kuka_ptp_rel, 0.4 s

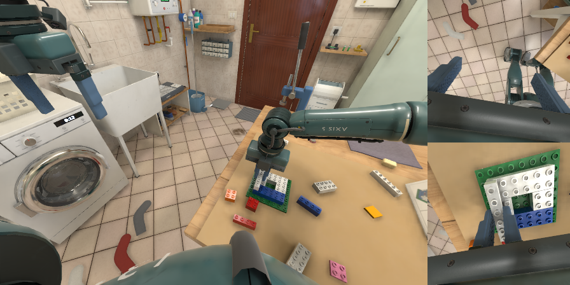R joints 99 26 -112 99 -84 71 88, 450 -88 63, 0 0 -100, -30 -96 0, 14. L joints -6 121 32 113 128 -98 36, 333 328 336, 0 0 -100, 0 -100 0, 110. Torso joints 372. Base. Camera 112 14 488, 74 12 -66, 16 -99 0

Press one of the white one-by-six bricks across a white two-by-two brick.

R: PTP_REL {A1 -1.40, A2 -0.42, A3 -0.63, A4 -0.81, A5 -1.08, A6 -1.06, A7 -0.06}
R: GRIP(0.5)
L: PTP_REL {A1 -0.36, A2 0.22, A3 0.03, A4 -0.26, A5 0.00, A6 0.15, A7 -0.16}
